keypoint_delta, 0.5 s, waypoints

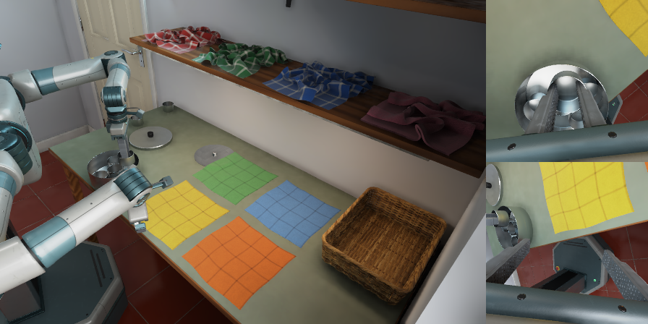R -294 699 731, -22 79 57, 27 61 -75, 128. L -436 759 1077, 0 100 0, 17 0 -99, 32. Base. Camera 1647, 2 58 81, 100 -4 0

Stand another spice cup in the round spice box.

R500500500 L500517503501501492498501506 B500500500
